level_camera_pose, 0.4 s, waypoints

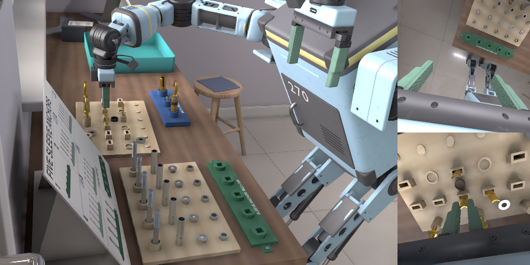R -237 611 1296, 0 100 0, 24 0 -97, 14. L 235 270 795, 0 100 0, -41 0 91, 110. Base. Camera 689, 4 47 88, 100 -9 0
R441653574500600500524500403014 L559568449500600500459500591110 B500500500

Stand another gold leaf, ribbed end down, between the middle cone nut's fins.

R442640575500600500527500404000
